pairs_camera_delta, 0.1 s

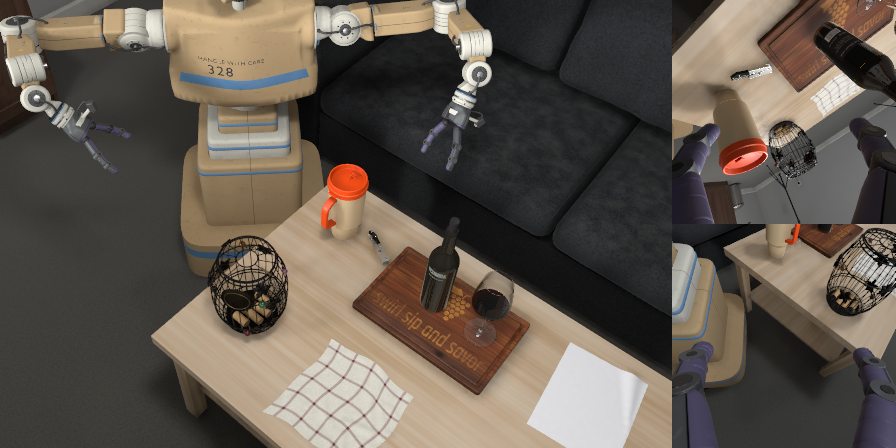R -562 -188 1812, 73 50 47, -1 69 -72, 126, tips 0 -74 146, 0 74 147. L 268 -180 1851, -39 88 26, 36 41 -83, 122, tips 0 70 146, 0 -69 147. Camera 1604, 4 -64 -77

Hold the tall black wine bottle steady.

R: position x=+2 y=+17 z=+10 rotation rx=+4.4 ry=+12.8 rz=+6.6 thumb thumb_x=+0 thumb_y=+0 thumb_z=+0 index index_x=+0 index_y=+0 index_z=+0 | L: position x=+4 y=+35 z=-19 rotation rx=-0.2 ry=-14.2 rz=-7.1 grip=+1 thumb thumb_x=+0 thumb_y=+0 thumb_z=+0 index index_x=+0 index_y=+0 index_z=+1
